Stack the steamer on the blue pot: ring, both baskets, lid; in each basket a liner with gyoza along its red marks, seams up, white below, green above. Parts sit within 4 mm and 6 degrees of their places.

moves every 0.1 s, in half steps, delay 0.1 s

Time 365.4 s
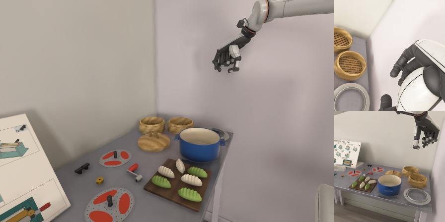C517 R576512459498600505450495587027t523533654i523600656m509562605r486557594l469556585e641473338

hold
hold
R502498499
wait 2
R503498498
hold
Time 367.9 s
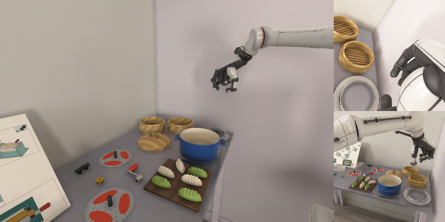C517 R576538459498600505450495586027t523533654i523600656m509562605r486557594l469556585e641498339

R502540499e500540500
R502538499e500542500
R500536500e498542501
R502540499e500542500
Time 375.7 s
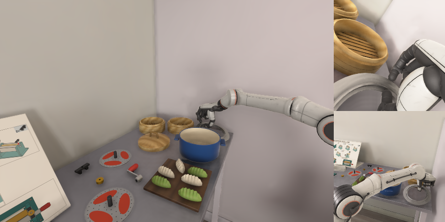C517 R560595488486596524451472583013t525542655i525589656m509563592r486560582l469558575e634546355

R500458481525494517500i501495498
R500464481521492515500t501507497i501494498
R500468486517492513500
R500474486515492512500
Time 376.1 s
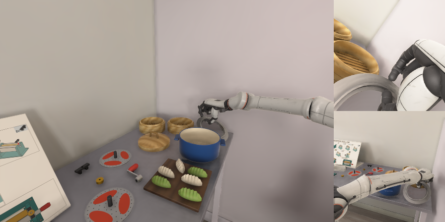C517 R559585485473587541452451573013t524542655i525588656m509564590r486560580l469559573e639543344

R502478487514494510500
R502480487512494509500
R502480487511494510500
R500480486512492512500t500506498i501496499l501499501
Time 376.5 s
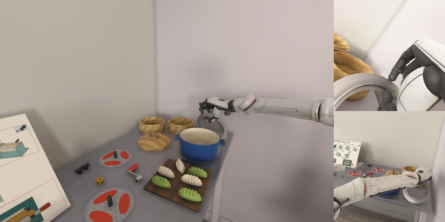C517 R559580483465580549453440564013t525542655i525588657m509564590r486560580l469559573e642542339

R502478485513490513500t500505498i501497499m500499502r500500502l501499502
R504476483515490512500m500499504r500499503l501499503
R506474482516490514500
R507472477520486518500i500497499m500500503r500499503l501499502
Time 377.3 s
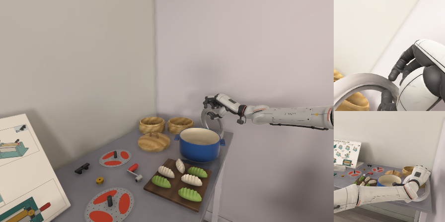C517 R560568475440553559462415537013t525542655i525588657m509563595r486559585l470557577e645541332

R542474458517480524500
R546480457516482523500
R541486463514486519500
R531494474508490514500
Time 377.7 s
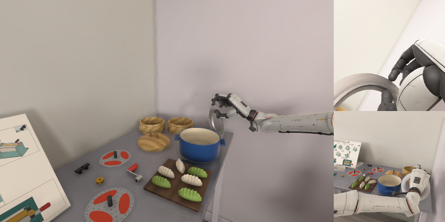C517 R568562467425532558474405519013t525542655i525588657m509563595r486559585l470557577e646541331

R517498485503492508500
R506500494
hold
hold
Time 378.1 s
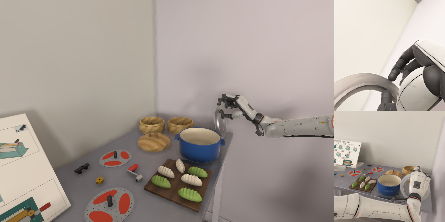C517 R572561463421524556481403514013t525542655i525588657m509563595r486559585l470557577e646541331

hold
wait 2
R499500498
hold
hold
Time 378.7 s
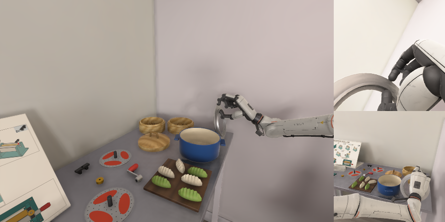C517 R572561463420524555480403514013t525542655i525588657m509563595r486559585l470557577e646541332

hold
R501488497
R501474497
R502452496500492500500
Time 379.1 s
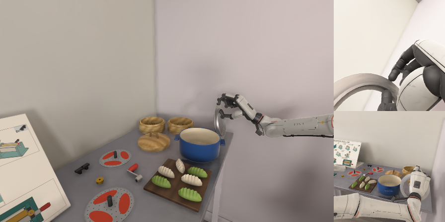C517 R572559463420524555480403514013t525542655i525588657m509563595r486559585l470557577e646541331

R502436492500484500500
R500426481502478499500
R498426466500474500500
R495436449500472500500
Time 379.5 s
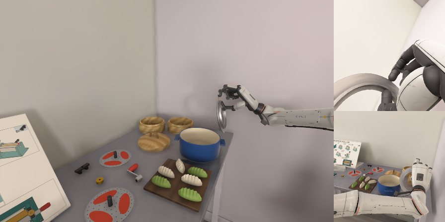C517 R571546460414524545478403511013t525542655i525588657m509563595r486559585l470557577e646541331

R492446434500472500500
R491462428500472500500
R490472424500472500500
R488480420500470500500
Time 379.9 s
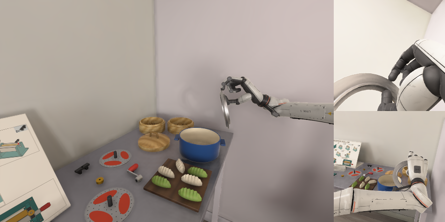C517 R569536445407525526476403506013t525542655i525588657m509563595r486559585l470557577e646541329

R487484421500470500500
R488494427498472501500
R489502434500476500500
R493510458500482500500
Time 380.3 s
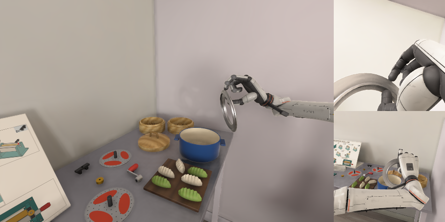C517 R566534427403524508476403502013t525542655i525588657m509563595r486559585l470557577e647541325

R496514479500486500500
R499510494
hold
hold
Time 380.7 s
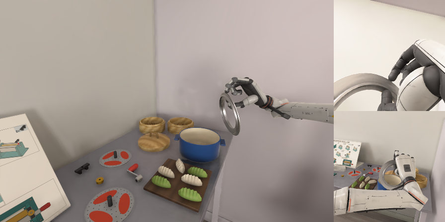C517 R565536423403524501476403500013t525542655i525588657m509563595r486559585l470557577e647541326

hold
R496506500
R484512501
R465516500
R448516499499500498500
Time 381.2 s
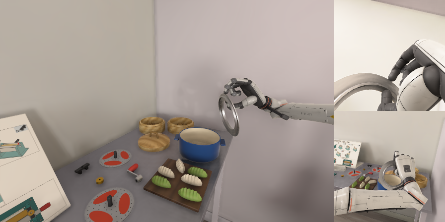C517 R563537423403524500476403500013t525542655i525588657m509563595r486559585l470557577e647541327

R435516498499500487500
R428514498499500472500
R426514499502502466500
R429520499502502466500
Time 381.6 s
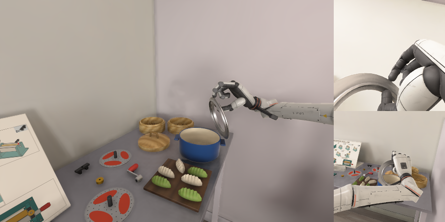C517 R550542423406534499466406500013t525542655i525588657m509563595r486559585l470557577e646541329

R438524498501502464500
R448524499501502464500
R452524499502504466500
R452530499501504464500
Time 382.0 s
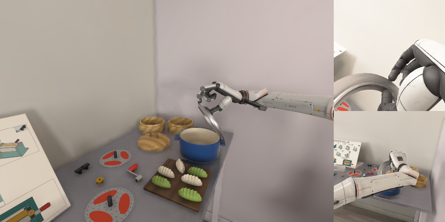C517 R536548423419558499442419500013t525542655i525588657m509563595r486559585l470557577e645541333

R457532499501502464500
R460536499501502464500
R462538500501502464500
R464542499501502464500
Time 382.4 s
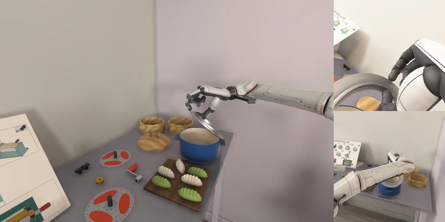C517 R527557423437578499422437500013t525542655i525588657m509563595r486559585l470557577e641542338

R468544498501502464500
R471546499501500464500
R475548501501500464500
R479550501502500466500
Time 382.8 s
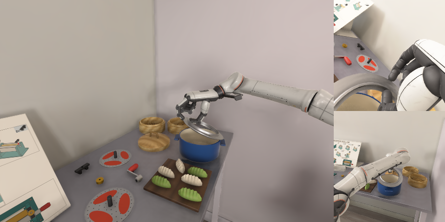C517 R521568423461592499408461500012t525542655i525589657m509563595r486559585l470557577e634544346

R483548499502500468500
R487548498503500470500
R493540500502500477500
R497528499500500486500
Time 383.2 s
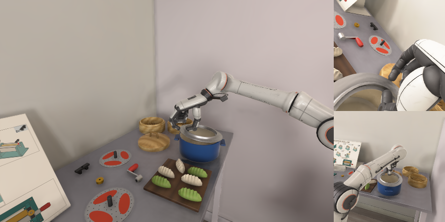C517 R518580423486599500401486500012t524542655i525589657m509563595r486559585l470557577e625548353

R499516498499500491500
R499512498500500493500
R502506499
R502502499
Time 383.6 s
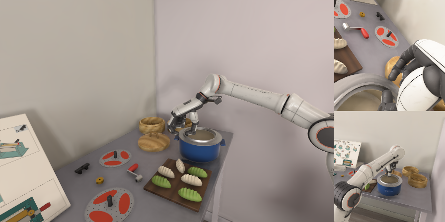C517 R517585423494600500400494500012t524542655i525589657m509563595r486559585l470557577e622549355

hold
R502502499
hold
hold
R502498499
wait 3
Rt500503499i501498499m500500501
Rt500501500i500499500m500500501
Rt500499500i500501500m500500499
Rt500498500i500502500m500500499
Rt500497500i500503500
Rt500496500i500503500
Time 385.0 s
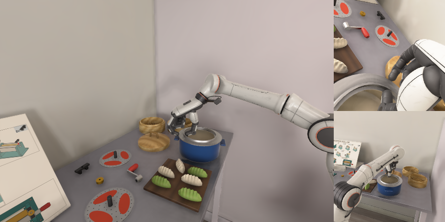C517 R517585423495600500400495500013t524542655i525590657m509563595r486559585l470557577e622549355

Rt499493500i498508499m500499504r500500503l500499502
Ri498508499m500499507r500499506l500500504
Ri499506500m500500508r500498507l500500504
Ri500502500m500500506l500500504
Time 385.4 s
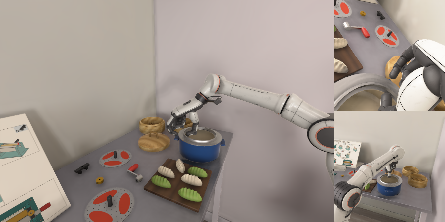C517 R517585423495600500400495500023t523535655i524597656m509562598r486558587l469557579e622549355

Rm500500504r500500503
Rr500500502l500500502
Rl501499502
hold
hold
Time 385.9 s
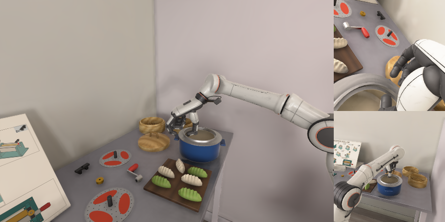C517 R517585423495600500400495500026t523534655i524599656m509562605r486557594l470556584e622549355

hold
Rl500500501
R504498500
hold
R503496501
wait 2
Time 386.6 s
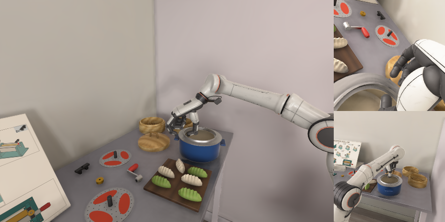C517 R518585423495600500400495500026t523534655i524599656m509562605r486557594l470556585e622549355

R503488498
R502474499500502500500
R500458507498510501500
R498450515498518504500
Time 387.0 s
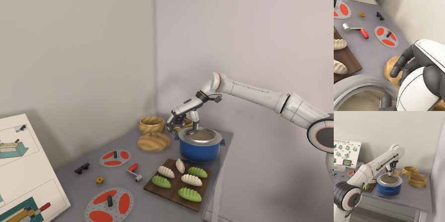C517 R518582423495600500400495500026t523534655i524599656m509562605r486557594l470556585e621549355

R492458533496526505500
R487470548496534505500
R485482559494538506500
R485486559494538506500
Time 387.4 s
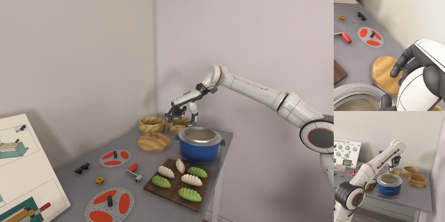C517 R516574430492600498402493519026t523534655i524599656m509562605r486557594l470556585e618552359

R485492559495536503500
R484494562496536505500
R484498557496534505500
R487498551496530505500
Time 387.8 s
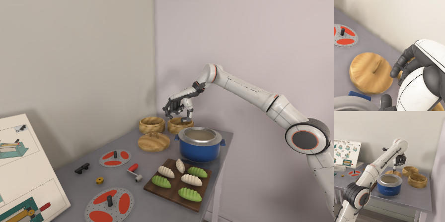C517 R512572443488599496412491546026t523534655i524599656m509562605r486557594l470556585e613557365

R490498537497522502500
R495498522498514501500
R498498508
R501496502501502502500
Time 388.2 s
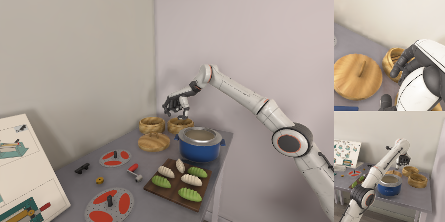C517 R509572451486599494421492561026t523534655i524599656m509562605r486557594l470556585e607563371

hold
R502498499
hold
R502492499e500494500
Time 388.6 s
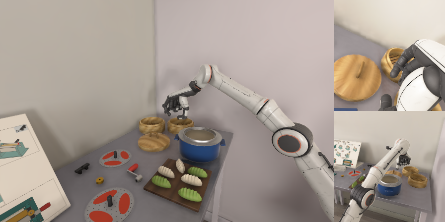C517 R509572451485599495422491561026t523534655i524599656m509562605r486557594l470556585e608563371

R502482499e498484501
R502470499e500472500
R502460499e497466502
R502448499e491468508
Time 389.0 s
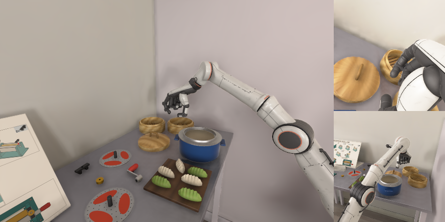C517 R509567451485599495422491561026t523534655i524599656m509562605r486557594l470556585e608560371

R502444499e487472513
R502450499e493466507
R502456499e498460501
R502458499e500458500
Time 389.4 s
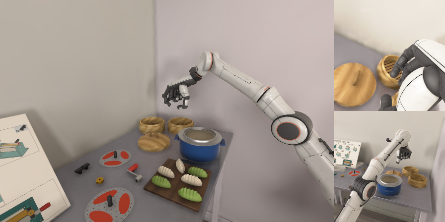C517 R509556451485599495422491561026t523534655i524599656m509562605r486557594l470556585e606552373

R502456499e498460501
R502456499e498460501
R503460501e502458499
R503460501e502456499
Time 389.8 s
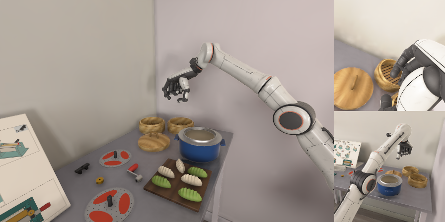C517 R509547451485599495422491561026t523534655i524599656m509562605r486557594l470556585e606543373

R502454499e498460501
R502454499e498460501
R502458499e502456499
R502456499e500458500
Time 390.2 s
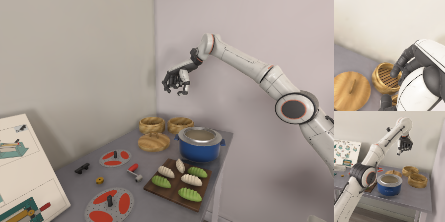C517 R509538451485599495422491561026t523534655i524599656m509562605r486557594l470556585e606534373

R503454498e498458501
R503456498e500458500
R502464499e506452494
R502474499e512448488
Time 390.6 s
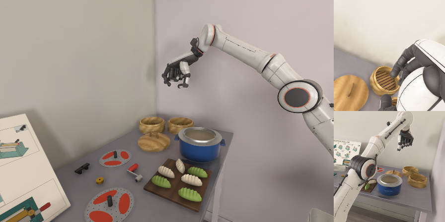C517 R509529451485599495422491561026t523534655i524599656m509562605r486557594l470556585e606525372

R502486499e508468490
Re501492497
hold
hold
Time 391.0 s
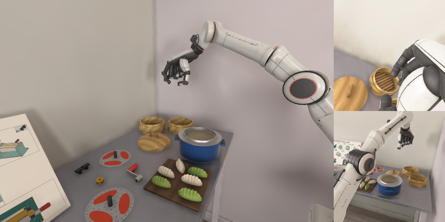C517 R509527451485599495422491561026t523534655i524599656m509562605r486557594l470556585e608518371

hold
hold
B506501500
B519504500
B535508500
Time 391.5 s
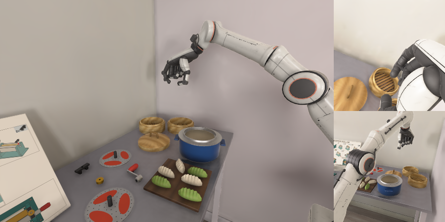C517 R508526452485599495422491561026t523534655i524599656m509562605r486557594l470556585e607518371

B545511500
B549512499
B547511499
B538509500
